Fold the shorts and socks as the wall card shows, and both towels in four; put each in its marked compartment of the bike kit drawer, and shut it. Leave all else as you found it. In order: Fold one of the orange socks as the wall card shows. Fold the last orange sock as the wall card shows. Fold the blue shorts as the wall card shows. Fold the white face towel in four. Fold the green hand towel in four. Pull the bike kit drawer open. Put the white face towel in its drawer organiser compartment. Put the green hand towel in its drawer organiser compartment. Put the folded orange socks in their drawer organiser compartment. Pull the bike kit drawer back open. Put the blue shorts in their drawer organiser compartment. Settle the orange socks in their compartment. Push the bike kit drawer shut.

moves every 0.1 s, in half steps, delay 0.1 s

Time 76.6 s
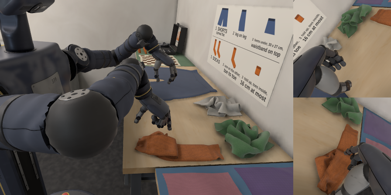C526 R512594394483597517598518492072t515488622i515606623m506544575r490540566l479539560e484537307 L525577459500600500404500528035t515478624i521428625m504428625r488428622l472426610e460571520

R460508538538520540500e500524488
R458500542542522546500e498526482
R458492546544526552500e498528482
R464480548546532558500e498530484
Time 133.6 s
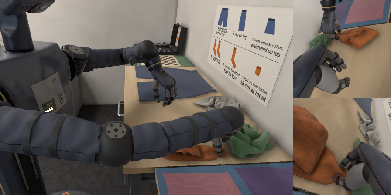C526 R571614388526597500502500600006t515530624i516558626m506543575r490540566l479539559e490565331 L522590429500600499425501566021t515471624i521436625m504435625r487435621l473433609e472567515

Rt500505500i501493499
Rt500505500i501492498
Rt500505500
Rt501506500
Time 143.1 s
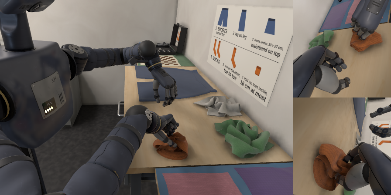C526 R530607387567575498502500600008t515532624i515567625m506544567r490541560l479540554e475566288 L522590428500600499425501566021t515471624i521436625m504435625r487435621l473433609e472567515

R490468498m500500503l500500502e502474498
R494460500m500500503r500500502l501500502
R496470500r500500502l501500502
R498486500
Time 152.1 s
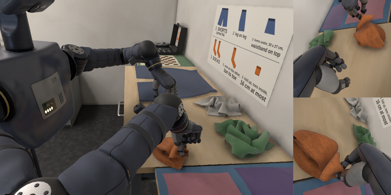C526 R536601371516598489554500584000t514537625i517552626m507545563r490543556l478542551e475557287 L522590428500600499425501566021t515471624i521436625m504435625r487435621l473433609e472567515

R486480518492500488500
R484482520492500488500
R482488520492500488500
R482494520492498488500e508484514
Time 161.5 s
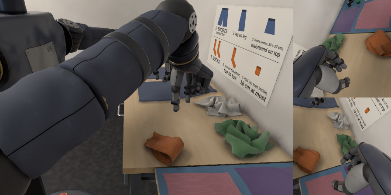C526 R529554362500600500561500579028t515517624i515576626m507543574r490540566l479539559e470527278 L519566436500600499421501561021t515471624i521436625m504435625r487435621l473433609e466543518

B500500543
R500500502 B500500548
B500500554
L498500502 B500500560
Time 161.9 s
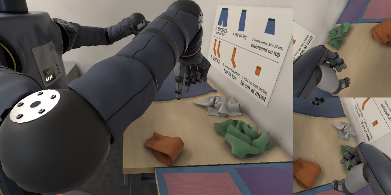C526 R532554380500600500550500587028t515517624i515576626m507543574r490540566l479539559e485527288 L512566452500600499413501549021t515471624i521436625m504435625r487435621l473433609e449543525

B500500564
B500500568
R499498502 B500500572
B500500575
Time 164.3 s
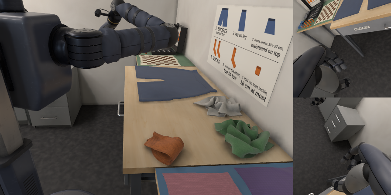C526 R446554517500600500428500570028t515517624i515576626m507543574r490540566l479539559e523527449 L372566516501600500430501428021t515471624i521436625m504435625r487435621l473433609e284543472

L502500500 B500500530
B500500523
B500500516
R502500500 L504498500 B500500510
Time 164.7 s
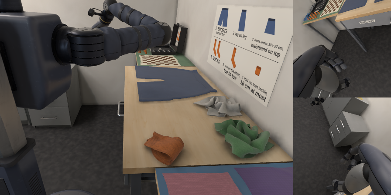C526 R436554520500600500423500563028t515517624i515576626m507543574r490540566l479539559e518527460 L361566513501600500437501423021t515471624i521436625m504435625r487435621l473433609e278543461

hold
L502500500 B504500500
B510500499
B517500499
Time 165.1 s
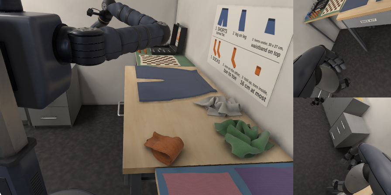C526 R435553521500600500422500562028t515517624i515576626m507543574r490540566l479539559e517527463 L361566513501600501438501422021t515471624i521436625m504435625r487435621l473433609e277543460

B524500499
B530500499
B536500499
B542500499
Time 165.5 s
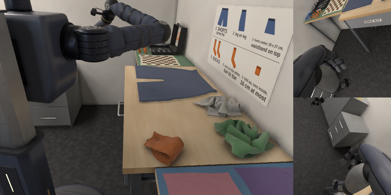C526 R437554533500600500422500563028t515517624i515576626m507543574r490540566l479539559e518527472 L362566525501600500438501422021t515471624i521436625m504435625r487435621l473433609e278543470

B548500499
B553500499
B557500499
B561500499
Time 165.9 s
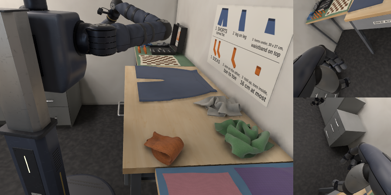C526 R440554554500600500422500563028t515517624i515576626m507543574r490540566l479539559e521527492 L366566546501600500437501422021t515471624i521436625m504435625r487435621l473433609e281543490

B565500499
B567500499
B569500499
B571500498
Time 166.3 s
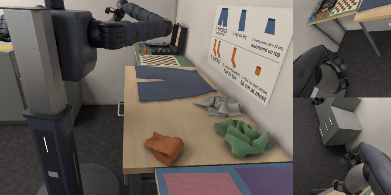C526 R445554582500600500422500563028t515517624i515576626m507543574r490540566l479539559e525527520 L370566575501600500437501422021t515471624i521436625m504435625r487435621l473433609e285543518

B572500498
B573500498
B572500499
B571500499
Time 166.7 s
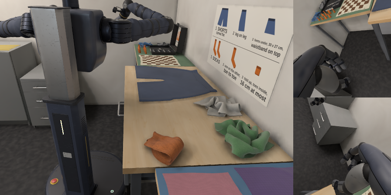C526 R450554614500600500423500563028t515517624i515576626m507543574r490540566l479539559e530527550 L375566606501600500437501423021t515471624i521436625m504435625r487435621l473433609e290543550

B569500499
R500498498 B567500498
B564500498
B561500499
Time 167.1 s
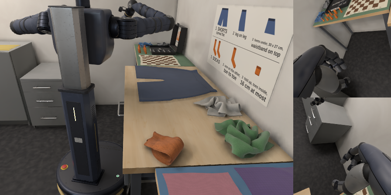C526 R455554643500600500423500564028t515517624i515576626m507543574r490540566l479539559e535527580 L380566636501600500436501423021t515471624i521436625m504435625r487435621l473433609e295543581

B557500499
B552500499
B547500499
B541500499
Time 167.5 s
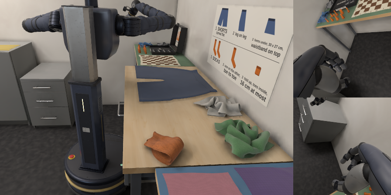C526 R459554667500600500423500564028t515517624i515576626m507543574r490540566l479539559e539527604 L384566661501600500436500423021t515471624i521436625m504435625r487435621l473433609e299543606

B535500499
B529500500
B523500500
B517500500
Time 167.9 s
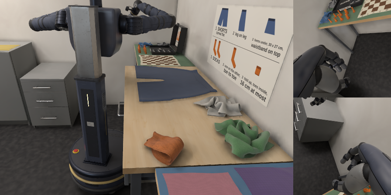C526 R461554682500600500423500564028t515517624i515576626m507543574r490540566l479539559e542527620 L387566675501600500436500423021t515471624i521436625m504435625r487435621l473433609e302543622

B510500500
B503500499
B500500496
B500500489
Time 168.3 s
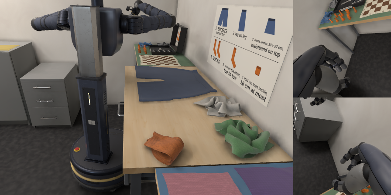C526 R463554685500600500424500564028t515517624i515576626m507543574r490540566l479539559e543527624 L388566679501600500436501423021t515471624i521436625m504435625r487435621l473433609e303543627

B500500482
B500500474
B500500468
R502500498 B500500461
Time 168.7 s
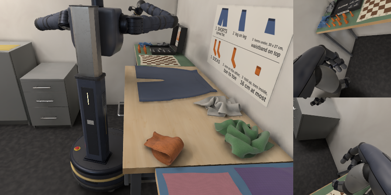C526 R472554682500600500428500570028t515517624i515576626m507543574r490540566l479539559e547527615 L397566681501600500430501428021t515471624i521436625m504435625r487435621l473433609e308543636

L502498498 B499500455
R502500498 B500500449
B500500444
L502500502 B500500439
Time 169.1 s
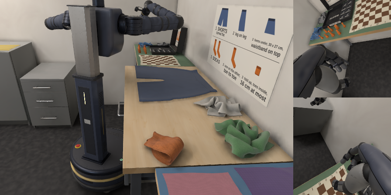C526 R487554674500600500438500579028t515517624i515576626m507543574r490540566l479539559e553528602 L413566683501600500422501438021t515471624i521436625m504435625r487435621l473433609e318543648

R502500500 B500500434
R501498498 B500500430
B500500426
B500500423
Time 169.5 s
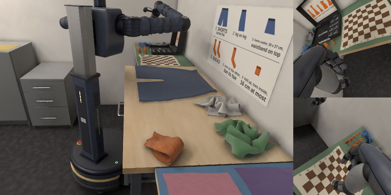C526 R510554659500600500455500589028t515517624i515576626m507543574r490540566l479539559e559528576 L439566684501600500411501455021t515471624i521436625m504435625r487435621l473433609e338543668

L502500499500502500500 B500500421
B500500419
B500500417
B500500416
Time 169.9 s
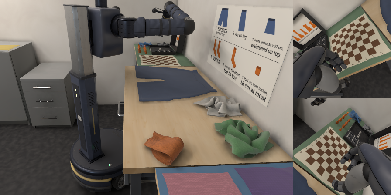C526 R532554636500600500478500598028t515517624i515576626m507543574r490540566l479539559e559528543 L469566676501600500402501479021t515471624i521436625m504435625r487435621l473433609e367543686

B500500416
B500500416
B500500417
B500500419
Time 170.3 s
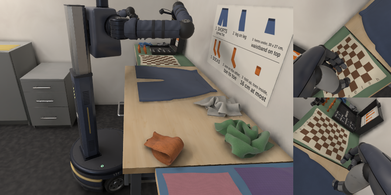C526 R548554606500600500504500600028t515517624i515576626m507543574r490540566l479539559e551528510 L498566661500600500400500505021t515471624i521436625m504435625r487435621l473433609e401543697

B500500421
B500500424
B500500427
B500500431
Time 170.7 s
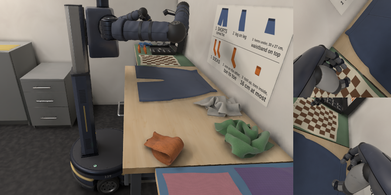C526 R556554572500600500530500595028t515517624i515576626m507543574r490540566l479539559e531528475 L522566639500600499405500531021t515471624i521436625m504435625r487435621l473433609e442543698

B500500436
B500500441
L497500501 B500500446
B500500451
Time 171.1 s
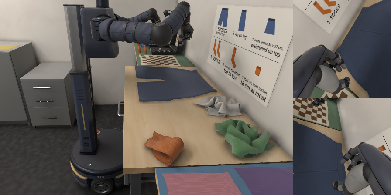C526 R557554551500600500545500589028t515517624i515576626m507543574r490540566l479539559e518528461 L534566622500600499411500546021t515471624i521436625m504435625r487435621l473433609e462543694

B500500457
R500500502 B500500463
B500500470
L500500502 B500500477
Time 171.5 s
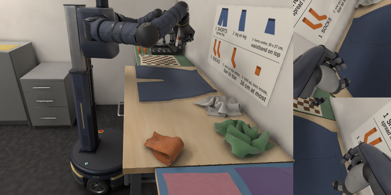C526 R555554533500600500557500582028t515517624i515576626m507543574r490540566l479539559e502528447 L542566606500600499418500557021t515471624i521436625m504435625r487435621l473433609e483543687

B500500484
R500498504 L498500504500498500500 B500500491
hold
R500500502
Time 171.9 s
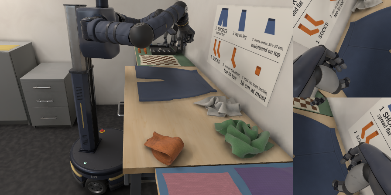C526 R554553529500600500559500580028t515517624i515576626m507543574r490540566l479539559e499528445 L543566603500600500420500559021t515471624i521436625m504435625r487435621l473433609e486543685

hold
hold
hold
E497500
E487500
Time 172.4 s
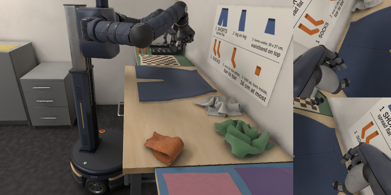C526 R554554529500600500559500580028t515517624i515576626m507543574r490540566l479539559e499528445 L543566603500600499420500559021t515471624i521436625m504435625r487435621l473433609e486543685

E478500
E479500
hold
hold
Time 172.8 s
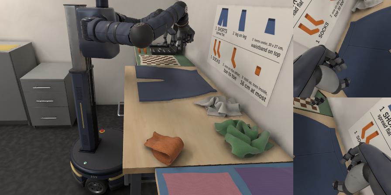C526 R554554529500600500559500580028t515517624i515576626m507543574r490540566l479539559e499528445 L543566603500600499419500559021t515471624i521436625m504435625r487435621l473433609e486543685

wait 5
Lt500502501i500496501m500501499
Lt500512502i499485502m501511490r501507497l500503499
Lt500526502i497473502m501519474r502519482l504516492
Lt500531500i495469499m502520462r502526461l507528474
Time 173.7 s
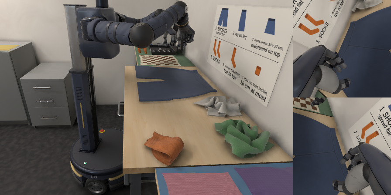C526 R554554529500600500559500580028t515517624i515576626m507543574r490540566l479539559e499528445 L543566603500600499419500559025t515474625i520431627m504439623r488436621l473433609e486543685

Lt500530497i495474496m501508464r501517457l506524457
Lt500518496i497485496m501502479r501505466l502512463
Lm500501491r501500486l500501480
Lm500500495l500498493
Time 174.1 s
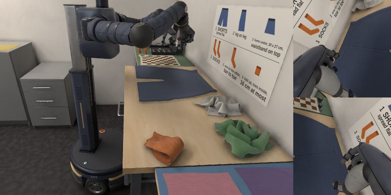C526 R554554529500600500559500580028t515517624i515576626m507543574r490540566l479539559e499528445 L543566603500600499419500559070t515511623i515396624m506456579r490460571l479462565e486543685

Lr500500498l500499497
Lt500494502i500502501r500499496l500499497
R494506490502504502500 L508502492500498500500t500484502i500511502r500499497
R488516474504508504500 L522508482498496500500t500484501
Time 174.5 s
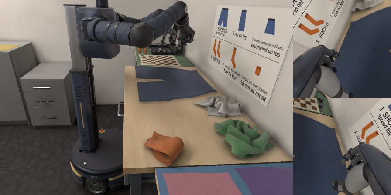C526 R554554529500600500560500580028t515517624i515576626m507543574r490540566l479539559e498528445 L543566603500600499419500559069t515509624i515396624m506456575r490460567l479461560e487544684

R482528456508516504500 L536514468496492502500i500513501
R476538442510520506500 L546518456496490504500t500493499i500511500
R472542438510522508500 L550518452496488502500t500487500i500510500
R472542440510522508500 L552520452496488502500t500492500i500510499
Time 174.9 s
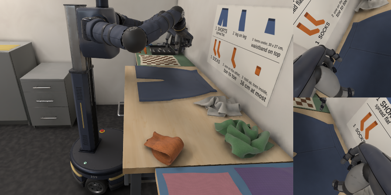C526 R550559521497600505568498574028t515517624i515576626m507543574r490540566l479539559e491532437 L550569597498600497417500555046t515495624i515411626m506456575r490460566l478461560e495548679

R470540444512522508500 L550520452496488502500t500495500i500510500
R470538446512524508500 L548522452496488500500t500498500i500505500
R470540448510524510500 L546524452496488500500t500498500i500504500
R470540452510522510500 L546524450496488502500t500497500
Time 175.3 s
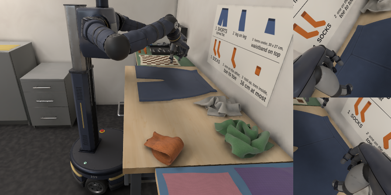C526 R543568509493599515580497560028t515517624i515576626m507543574r490540566l479539559e476536428 L561573586497600494412500547032t515486624i515422626m506456575r490460566l478461560e506553668

R470538456510522508500 L546524450496488502500t500499500i500504500
R470538458510522508500 L544524450494488500500t501494499i501508499m500500498r500500498l500500498
R468538462510522508500 L542524450494488500500t500499500i500499500m500501500r500500499l501500500
R468538468510522508500 L540526450496488502500i500497500m500500501
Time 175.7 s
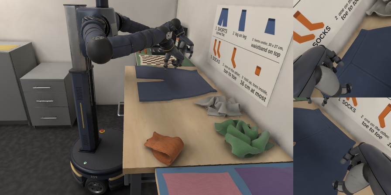C526 R536577499490597524589498546028t515517624i515576626m507543574r490540566l479539559e461538422 L571579575496599490408500539027t515483624i515426625m506456574r490460566l478461559e513557657

R468536472510520506500 L538526450496486502500m500500501r500500501l500500501
R468536476510520506500 L538526448496486500500
R468536478508518504500 L536528448496484498500
R468534480506514502500 L536528448494482498500e518508448
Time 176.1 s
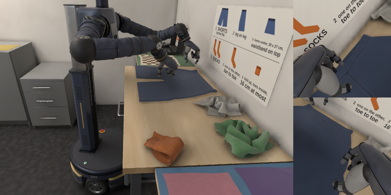C526 R529585494490594533595500531028t515517624i515576626m507543574r490540566l479539559e449537419 L579585563495599487405499530028t515483624i515424625m506456574r490460566l479461560e519560644

R466534480504514500500 L534530448494482500500
R466534482504514500500 L534528446494482500500
R468534482506514500500 L532530446496482500500
R468534484506514502500 L532532446496482498500
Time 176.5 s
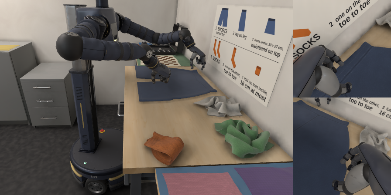C526 R522592489493592538598499520028t515517624i515576626m507543574r490540566l479539559e438534418 L587591551497598482401500517028t515483624i515424625m506456574r490460566l478461560e523562632

R468532486506514502500 L532532446496482498500
R466532486504514500500 L530534446494482500500
R466532488504514500500 L528534444494482500500
R466530490506514502500 L526534444496482500500
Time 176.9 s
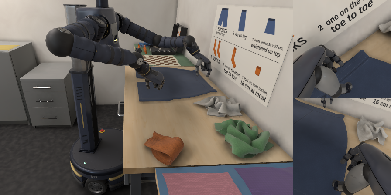C526 R515600486497591542600499509028t515517624i515576626m507543574r490540566l479539559e431531418 L594598539499598478400500503028t515483624i515424625m506456574r490460566l478461560e524564617

R470528492506514502500 L526532446496484498500
R472526494504512500500 L522530452496486498500
R476520496504510500500 L516524462496488498500e500486450
R482514498 L512516474498490498500e504478464
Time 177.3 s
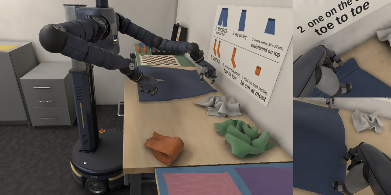C526 R508606485501589546600500498028t515517624i515576626m507543574r490540566l479539559e425528419 L600606526502597475400500490028t515483624i515424625m506456574r490460566l478461560e523563598

R490508500500504500500 L508508486498494500500e502484480
R498502502500502500500
hold
hold
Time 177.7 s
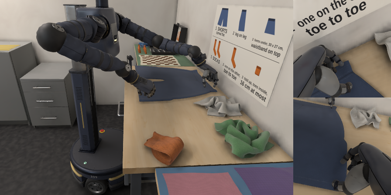C526 R506608484502588547600500495028t515517624i515576626m507543574r490540566l479539559e425528419 L601608523503597474401499487028t515483624i515424625m506456574r490460566l478461560e524560596

R500504500 L500504502
R500508500 L500508500e502496502
R500512500 L500514500e502494502
R500516500 L502514500e502494500
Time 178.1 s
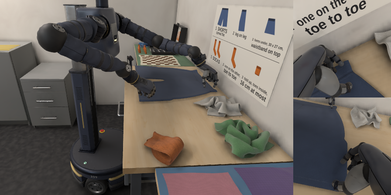C526 R506609485502588547600500496028t515517624i515576626m507543574r490540566l479539559e425528419 L601609523503597474401500487028t515483624i515424625m506456574r490460566l478461560e524560596

R500518500 L502516502e502496498
R500516500 L500516500e500498498
R500514500 L500516500e500498498
R500514500 L500514500e500496498
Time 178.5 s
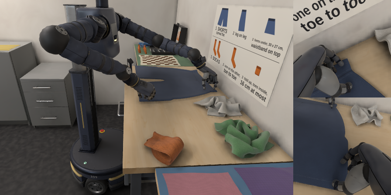C526 R506612484502588547600500496028t515517624i515576626m507543574r490540566l479539559e427530419 L602612523503597474401500487028t515483624i515424625m506456574r490460566l478461560e524559595

R500510500 L502510500e500494498
R500508500 L502506500e502494498
L500506502
Lt500499500
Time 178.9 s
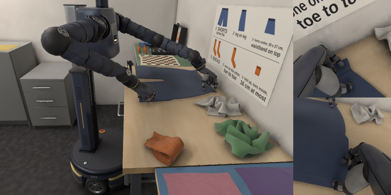C526 R506614484503588547600499496028t515517624i515576626m507543574r490540566l479539559e428531418 L602614523503597474401500487028t515483624i515424625m506456574r490460566l478461560e524558595

Li499500500
hold
Rt499505500i499496500 L500506500t500495500i499504500
R502504500t500506500i500495500 L498506500
R506504500i500495500 L494506500t500495500i500505500e502496504
R508504498t499505500i500494500 L494506500t500495500i500505500e504492506
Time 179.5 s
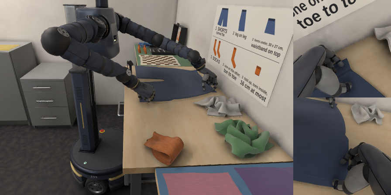C526 R506614485502588547600499496024t516520624i515575626m507543574r490540566l479539559e428531418 L602614523503596474401500487025t515481625i515425625m506457574r490460566l478461560e525558595

R508504498t499504500i500494500 L494506500t500495500i500505500e504494504
R508504500t499504500i500494500 L492506500t500495500i500505500e502498506
R508504500t499505500i500494500 L492506500t500495500i500506500
R506504498t499505500i500494500 L494506500t500495500i500506500
